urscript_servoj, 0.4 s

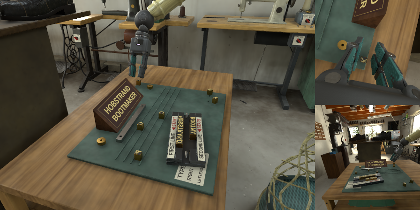R joints 114 25 37 78 -19 -45 103, 897 -115 74, 3 50 -87, 100 -6 0, 29. Torso joints 498. Base. Camera 585 729 432, 22 -84 -50, -97 -25 0
servoj([1.9918, 0.4365, 0.6400, 1.3627, -0.3336, -0.7841, 1.7904])
rq_move(189)
set_torso([0.498])
set_base([0.000, 0.000, 0.0000])

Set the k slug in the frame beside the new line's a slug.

servoj([1.9642, 0.4414, 0.6544, 1.3540, -0.3536, -0.7763, 1.7918])
set_torso([0.500])
set_base([0.000, 0.000, -0.0001])
